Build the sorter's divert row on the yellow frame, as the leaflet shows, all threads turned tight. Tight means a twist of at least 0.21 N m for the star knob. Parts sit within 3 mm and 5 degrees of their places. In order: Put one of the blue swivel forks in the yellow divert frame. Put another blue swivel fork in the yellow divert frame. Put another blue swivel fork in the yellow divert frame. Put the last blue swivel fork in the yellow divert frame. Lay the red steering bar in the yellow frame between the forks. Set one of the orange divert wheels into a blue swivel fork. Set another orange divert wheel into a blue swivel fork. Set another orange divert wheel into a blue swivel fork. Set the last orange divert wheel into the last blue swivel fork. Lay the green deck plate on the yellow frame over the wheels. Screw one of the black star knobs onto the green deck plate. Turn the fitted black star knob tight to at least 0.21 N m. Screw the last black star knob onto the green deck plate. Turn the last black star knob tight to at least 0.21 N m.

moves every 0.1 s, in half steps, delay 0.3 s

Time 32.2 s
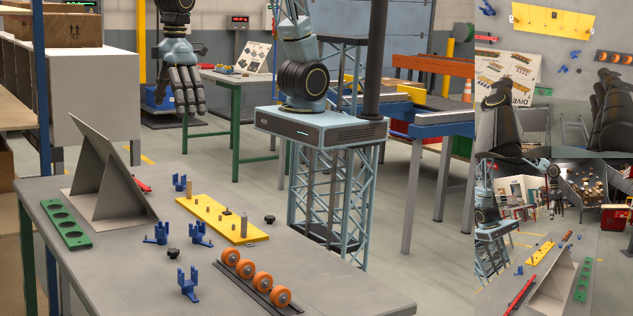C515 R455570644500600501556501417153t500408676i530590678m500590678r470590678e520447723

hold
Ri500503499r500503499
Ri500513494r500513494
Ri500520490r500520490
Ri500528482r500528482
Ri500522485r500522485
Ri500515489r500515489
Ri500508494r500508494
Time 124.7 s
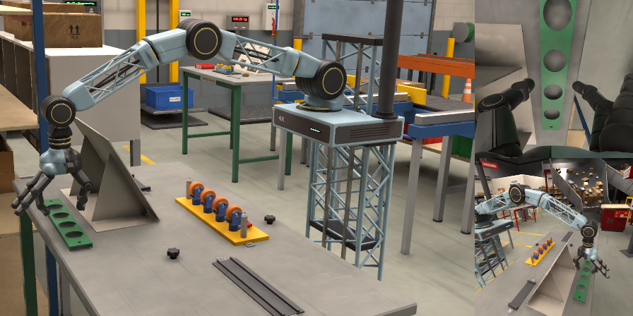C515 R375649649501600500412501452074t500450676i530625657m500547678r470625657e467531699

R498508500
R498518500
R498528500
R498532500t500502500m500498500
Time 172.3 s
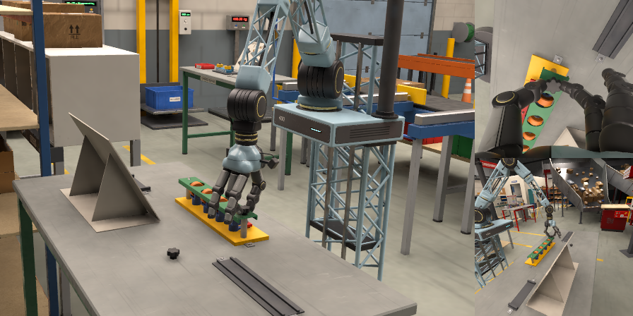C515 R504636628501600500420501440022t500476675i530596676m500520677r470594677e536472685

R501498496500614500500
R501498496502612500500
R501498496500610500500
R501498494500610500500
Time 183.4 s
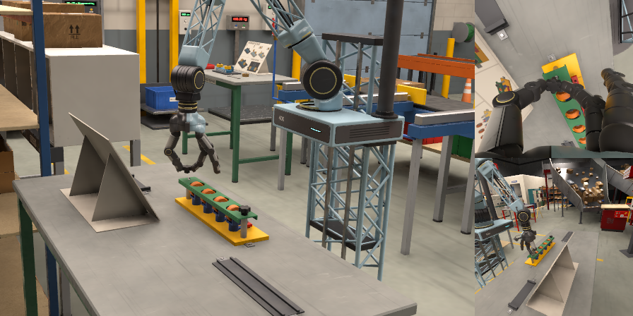C515 R461631704500600500600500508023t500475675i530596676m500521677r470594676e495464756

R498510500
R498510500
R500510500
R502508500
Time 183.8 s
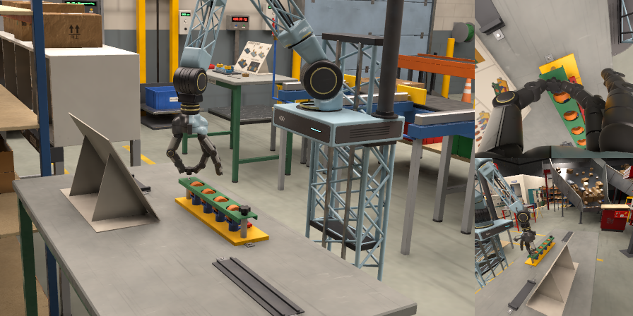C515 R462633705500600500600500508023t500475675i530596676m500521677r470594676e495465755

R502508500
R500508500
R500508500
R500500500
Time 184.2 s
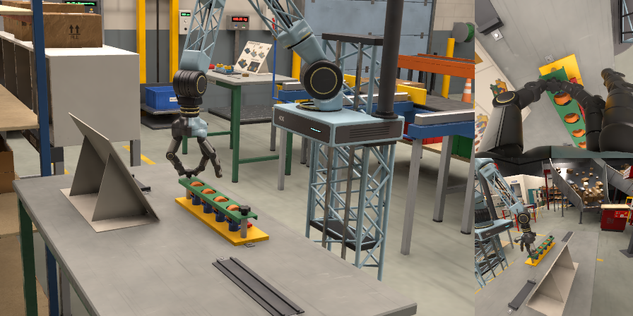C515 R462634705500600500600500508023t500475675i530596676m500521677r470594676e494466754

hold
hold
hold
hold
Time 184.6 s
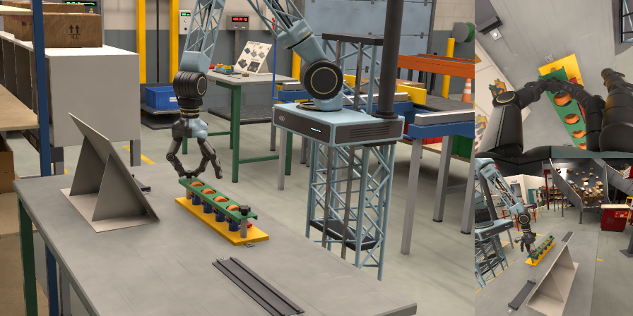C515 R462635704500600500600500508023t500475675i530596676m500521677r470594676e493466754

hold
R500500502500514500500
R500500502500530500500
R500500502500548500500
R500500500500564500500
R500500500500582500500
R500500500500598500500
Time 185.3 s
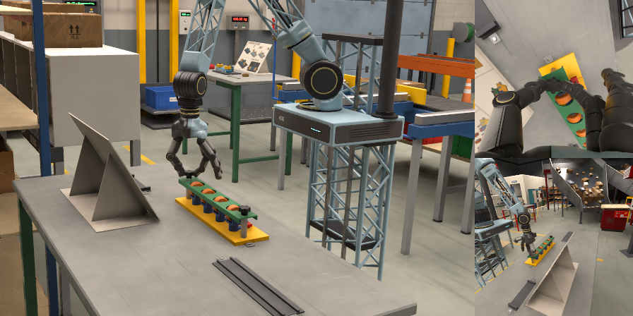C515 R462635705500600500600500495023t500475675i530596676m500521677r470594676e494466751

R500500500500610500500
R500500500500616500500
R500500500500618500500
R500500500500620500500
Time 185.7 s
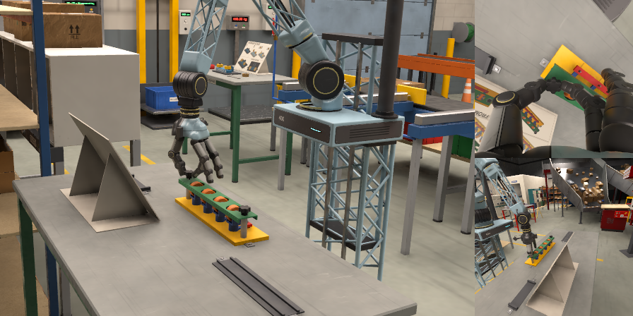C515 R462635704500600500578500437023t500475675i530596676m500521677r470594676e499464743

R500500500500620500500
R500500500500620500500
R500500500500618500500
R500500500500618498500
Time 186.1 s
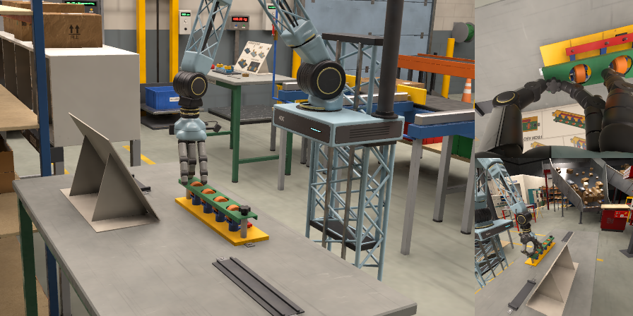C515 R462635705500600500504500400023t500475675i530596676m500521677r470594676e504462734

R500500500500618498500
R500500500500620500500
R500500500500620500500
R500500498500618500500e529506443
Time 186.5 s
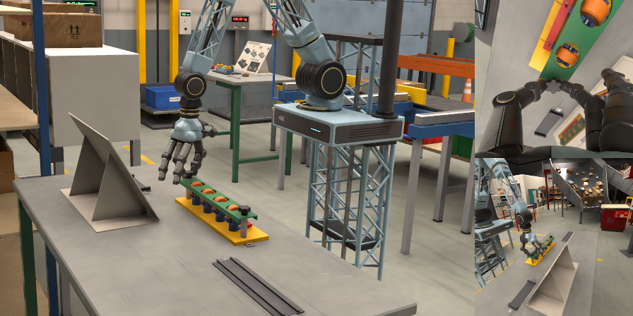C515 R462635705500600499427500432023t500475675i530596676m500521677r470594676e508462725

R500500498500618500500
R500500498500618500500
R500500498500616500500
R500500498500614500500
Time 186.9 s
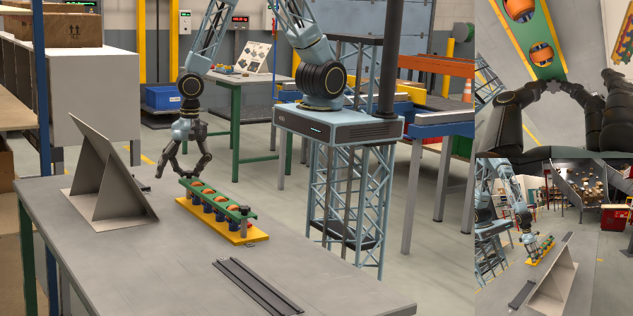C515 R462635705500600499401500511023t500475675i530596676m500521677r470594676e514463714

R500500498500612500500
R500500498500610500500
R500500498500608500500
R500500498500608500500
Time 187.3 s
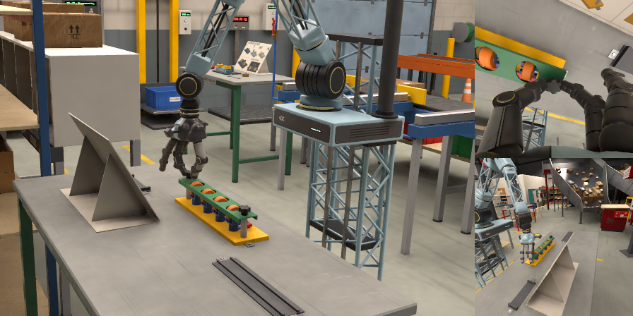C515 R462635705500600500442500582023t500475675i530596676m500521678r470594676e519466704

R498500499500602500500
R498500499500592500500
R498500499500566500500
R500500498500532500500
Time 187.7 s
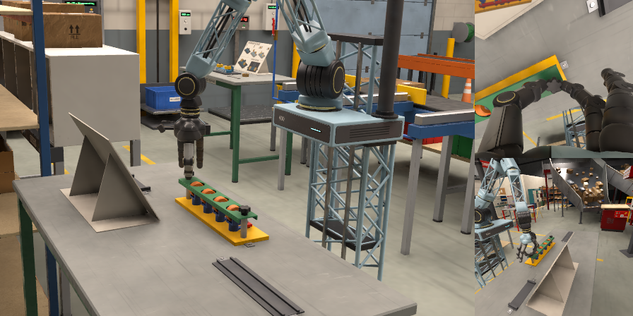C515 R462635705500600500517500599023t500476675i530596676m500522678r470594676e525470694

hold
hold
R500500500500500500500
hold
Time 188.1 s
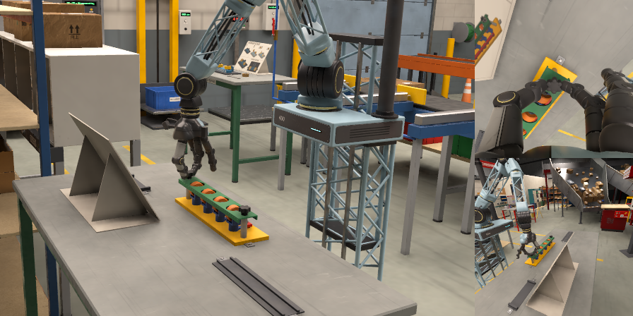C515 R462635705500600500554500584023t500476675i530596676m500522678r470594676e527472690

hold
hold
Rt500508497i500499500m500486496
R498498499t500503499m500494499
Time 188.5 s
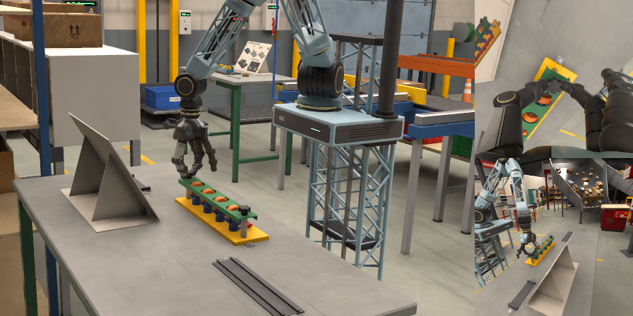C515 R462635705500600500555500583023t500476675i530596676m500522678r470594676e527472689

R498496499500494500500t500499500i500501500m500500501
R500494500500484500500i500501500m500500499
R500494500500460500500t500499500m500500499
R500494502500434500500t500498500
R499496502500412500500t500497500m500501499
R500498502500398500500t500493500i500506497m500504499r500507497
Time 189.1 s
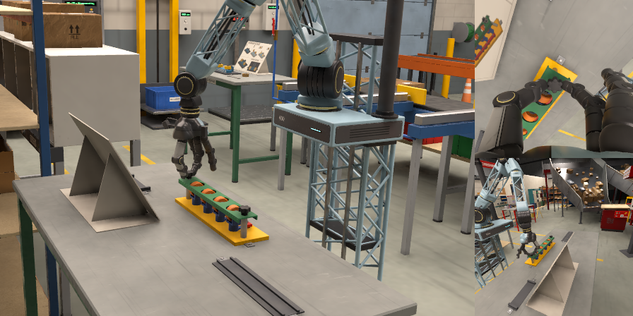C515 R462634705500600500549500587027t500475675i530596676m500525679r470594676e527470691

R500500500500390500500t500490500i500517490m500507499r500516491
R500500500500388500500i500522486m500507500r500517491
R500500500500388500500t500496500i500518488m500504500r500516490
R500500502500388500500i500513491m500501500r500514491
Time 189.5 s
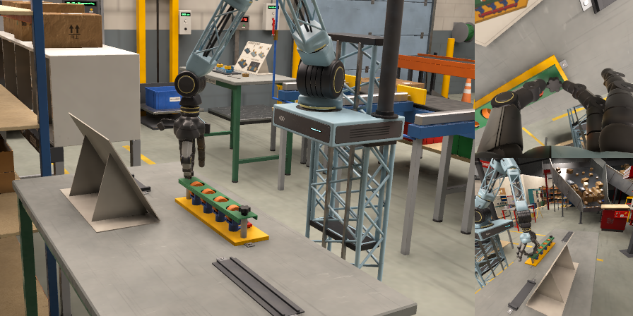C515 R462634705500600500486500599034t500471676i530599675m500528678r470597675e522466701

R500498502500386500500t500501500i500508494m500499500r500512491
R500498500500384500500i500505496r500509493
R500500500500384500500
R500500500500384500500r500503497
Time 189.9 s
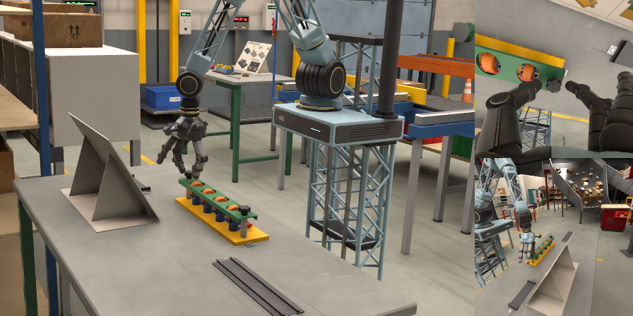C515 R462634705500600500419500558045t500465676i530621660m500533678r470618662e516463712

R500500502500382500500i500501499
R500500502500380500500
R500500500500378500500
R500500500500378500500
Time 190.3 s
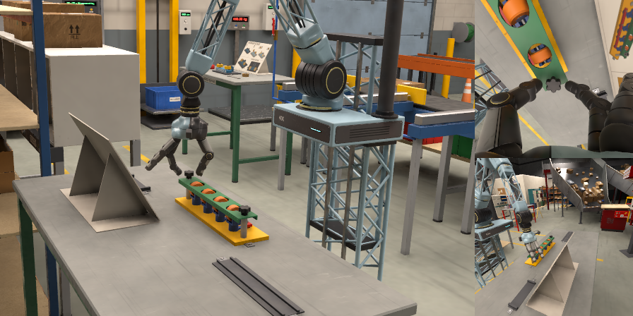C515 R462634705500600500403500477044t500465676i530624658m500532678r470624658e511462722

R500500500500378500500
R500500502500378500500e477502541
R500500502500378500500
R502500500500378500500
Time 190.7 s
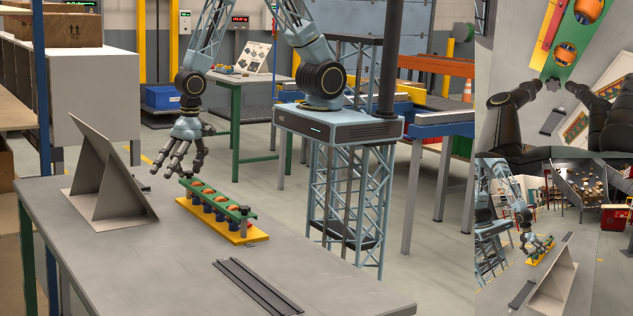C515 R462634705500600500456500410044t500466676i530625657m500532678r470625657e506461731

R500500500500380500500
R498500500500382500500
R500500500500386500500
R500502502500394500500
